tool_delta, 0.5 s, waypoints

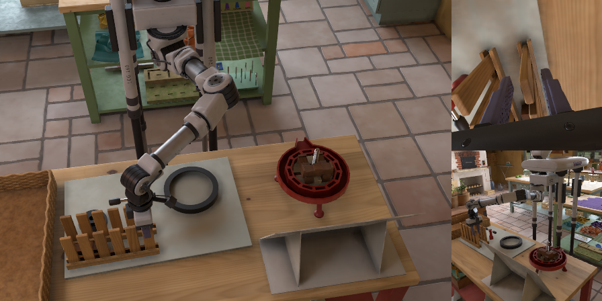R -227 1296 864, 1 100 0, 19 0 -98, 36. Base. Camera 1439, 0 74 67, 100 0 0

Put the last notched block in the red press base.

R500500498500500500464 B500500500
